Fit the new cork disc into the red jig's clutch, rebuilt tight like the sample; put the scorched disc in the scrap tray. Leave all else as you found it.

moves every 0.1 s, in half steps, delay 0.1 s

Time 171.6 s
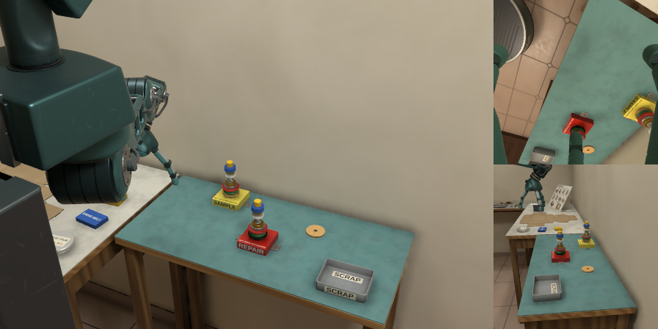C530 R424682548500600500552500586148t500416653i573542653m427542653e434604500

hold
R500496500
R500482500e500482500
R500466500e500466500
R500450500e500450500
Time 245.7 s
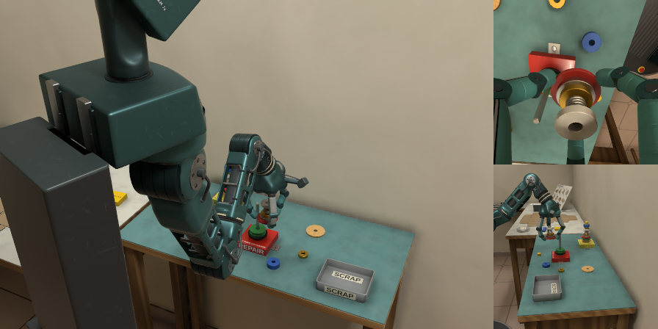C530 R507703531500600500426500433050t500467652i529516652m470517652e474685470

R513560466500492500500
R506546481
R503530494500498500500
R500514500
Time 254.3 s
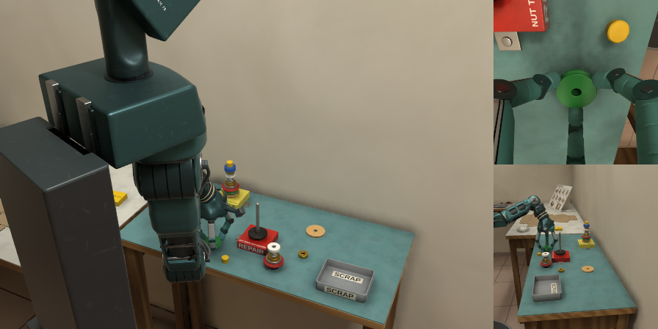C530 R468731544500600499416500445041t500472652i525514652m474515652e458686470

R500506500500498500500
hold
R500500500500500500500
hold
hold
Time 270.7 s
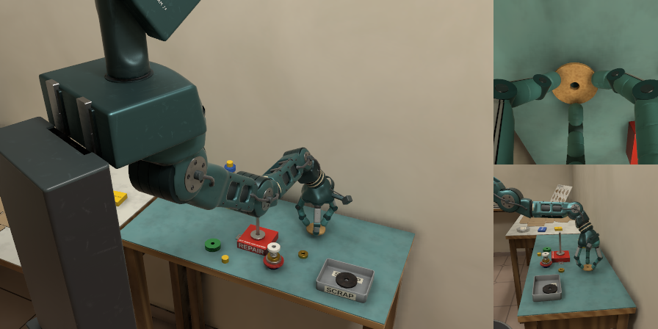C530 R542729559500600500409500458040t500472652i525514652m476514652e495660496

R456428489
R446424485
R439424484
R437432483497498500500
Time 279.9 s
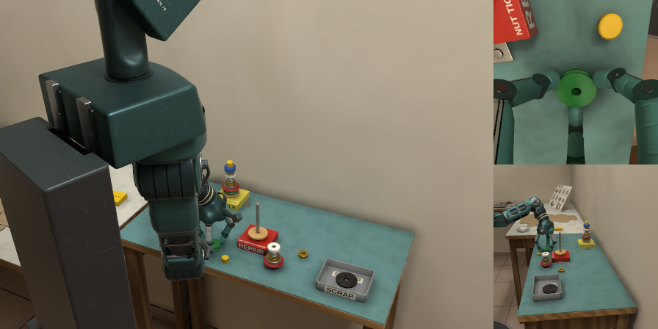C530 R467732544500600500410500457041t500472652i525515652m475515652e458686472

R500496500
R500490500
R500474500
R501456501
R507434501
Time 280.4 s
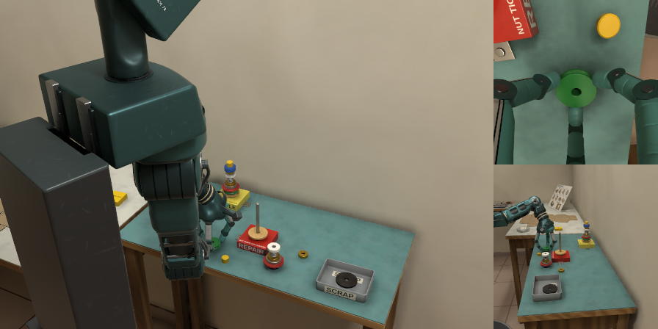C530 R467728544500600500410500457041t500472652i525514652m475515652e458685472

R517418502
R533412503
R548412507
R560418509
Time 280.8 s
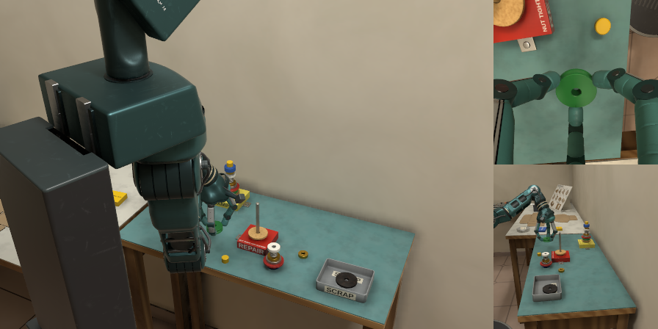C530 R472712544500600500410500457041t500472652i525514652m475515652e460683478

R565424509
R568436509
R570448507
R567462507
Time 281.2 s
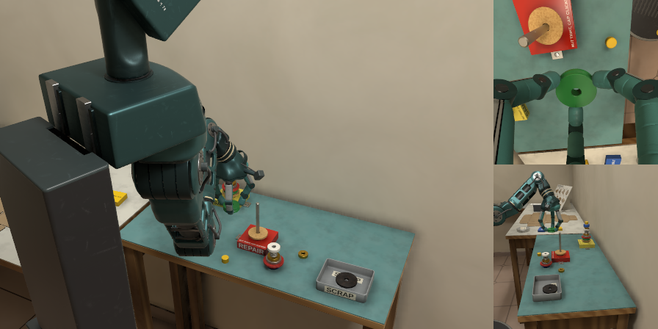C530 R485698546500600500410500457041t500472652i525514652m475515652e466678486

R564478507499500499500
R554494506
R541506506
R524510503
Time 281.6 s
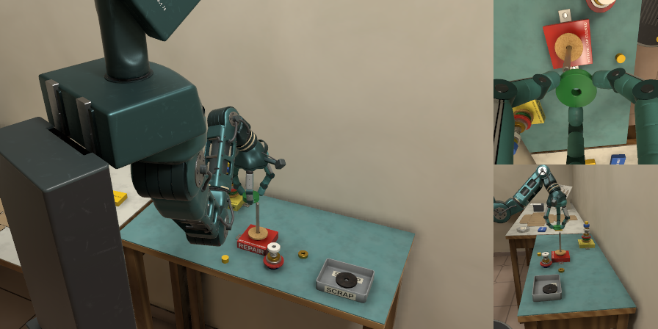C530 R498694547500600499410500457041t500472652i525514652m475515652e472675488

R510506501
R503502500
hold
hold
R500508500
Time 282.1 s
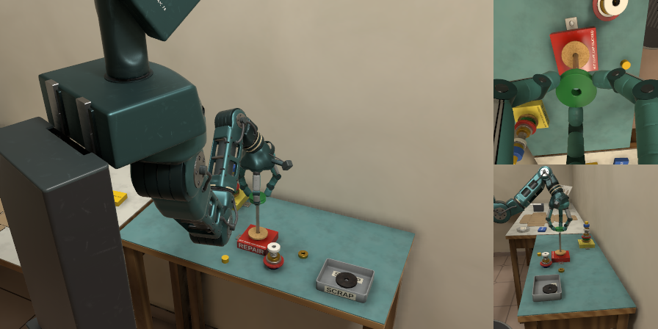C530 R500695548500600499410500457041t500472652i525514652m475515652e472675488

R500514500
R500518500
R500516500
R500522500
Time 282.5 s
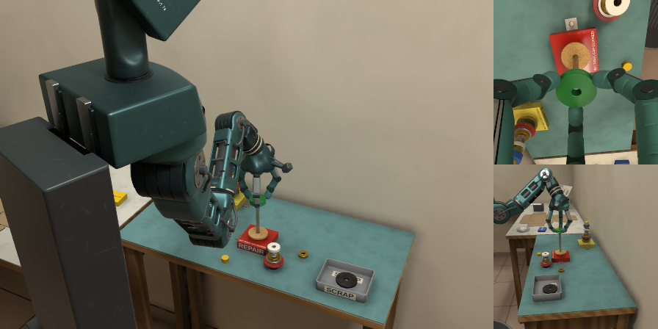C530 R500697548500600499410500457041t500472652i525514652m475515652e472676487

R500528497
R501532499
R500532500
R500532500
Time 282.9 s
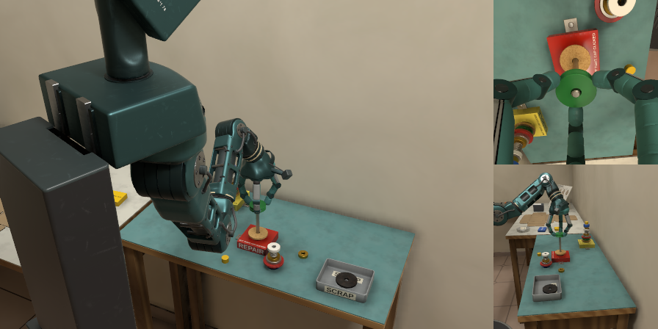C530 R500703548500600499410500457041t500472652i525514652m475515652e472678484

R499534499
R500546500
R500558500
R501562499
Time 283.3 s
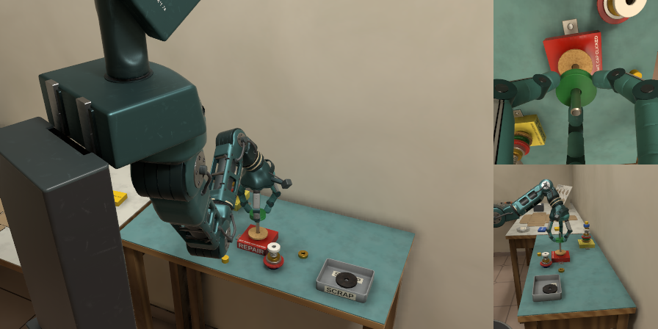C530 R500712548500600499410500457041t500472652i525514652m475515652e471680481

R500556500
R500542500
R500524500
hold
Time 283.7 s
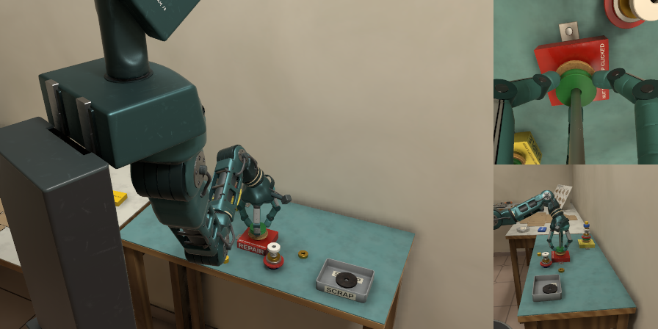C530 R500722548500600499410500457041t500472652i525514652m475515652e470682478

R500502500
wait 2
Rt500507498i491495497m510494497
R500500500500498500500t500502499i497498499m503498499
Rt500499500i501500500m499500500
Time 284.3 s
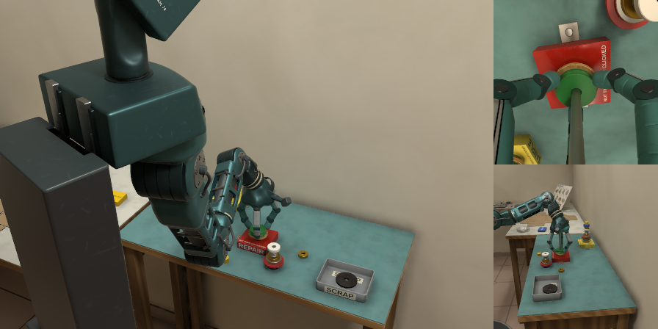C530 R500723548500600500410500457042t500472652i525515652m474515652e470682478

R500500500500498500500t500499500i501501500m499501500
R500492500500496500500t500498500i501501500m499501500
R500478500500492500500t500498500i502501500m498501500
R500454500500490500500t500494500i505503500m495503500
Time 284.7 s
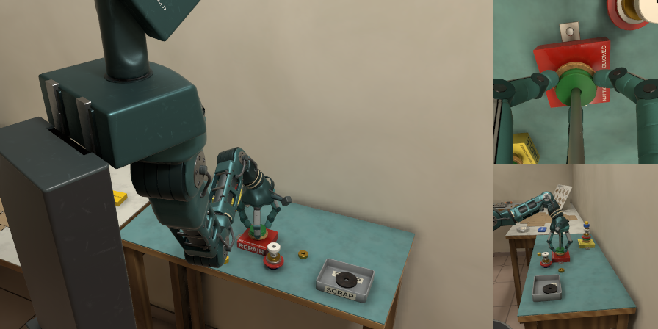C530 R500722548500600500411500455046t500469652i527516652m473516653e470682478

R500434500500490500500t500489500i509505500m491505500
R500418500500492500500
R500412500499492501500
R500416500499490501500
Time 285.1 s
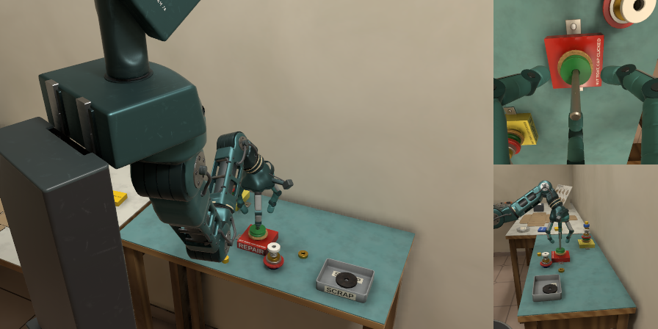C530 R500705548500600500414500448066t500459652i535520652m464521653e472679482

R503428497500490500500t500499500i501501500
R506452484500490500500
R513476468500490500500
R523504445499492501500
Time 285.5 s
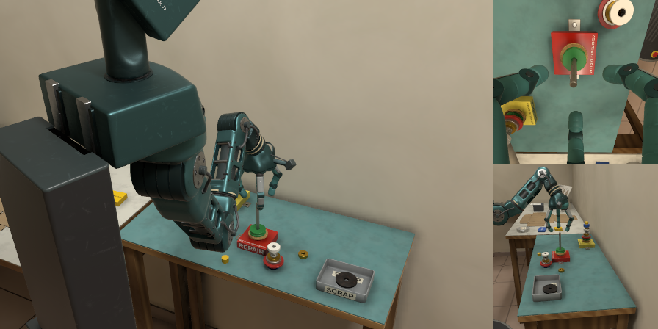C530 R501695545500600500418500442067t500458652i536521652m464521653e474678484

R528526428499492501500
R531546420500490500500
R531554422500490500500
R526560437500492500500
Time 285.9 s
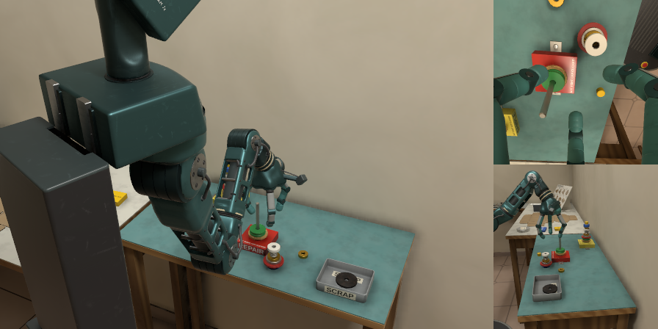C530 R507702530500600500422500437067t500458652i536521652m464521653e475685470

R518562454500492500500
R509554476
R503538491499496499500
R501518499
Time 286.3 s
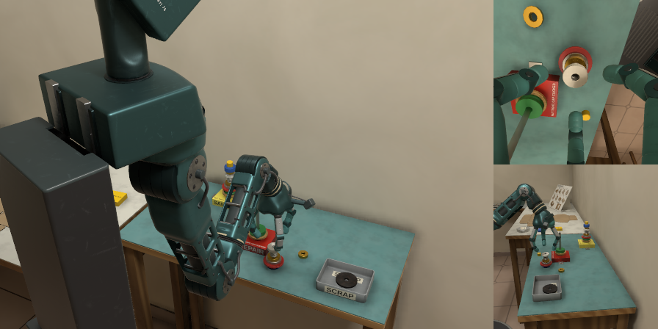C530 R510713523500600500425500434068t500458652i536521652m464521653e473689460

R500506500
hold
hold
R501512501
R501526501
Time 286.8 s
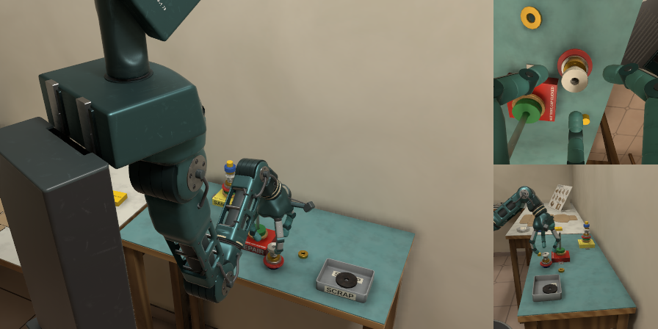C530 R510714523500600499425500433068t500458652i536521652m464521653e472689460

R501540501
R500548500
R500552500
R500550500
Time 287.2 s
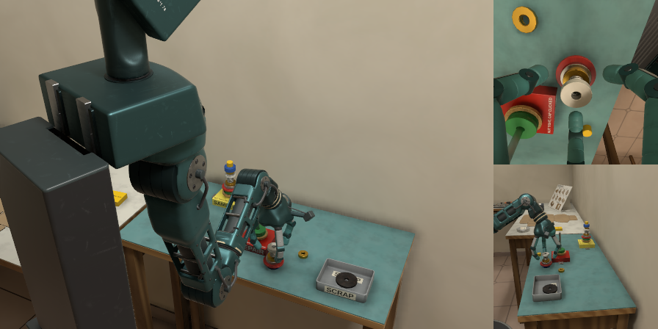C530 R510724524500600499425500434068t500458652i536521652m464521653e471690457

R500544500
R499534499
R500518500
hold
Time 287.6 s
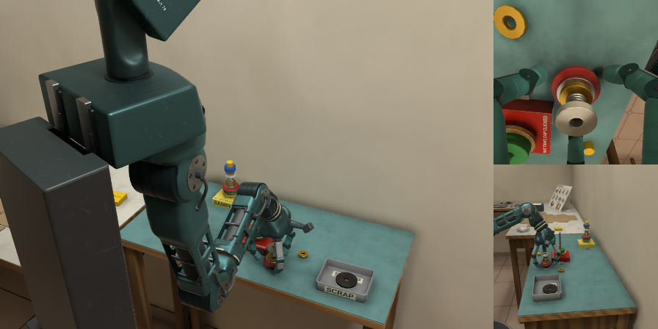C530 R510731524500600499425500433068t500458652i536521652m464521653e470691455

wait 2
Rt500505500i496498500m504497500
hold
Rt500505500i496498500m504497500
Rt500505500i496498500m505497500
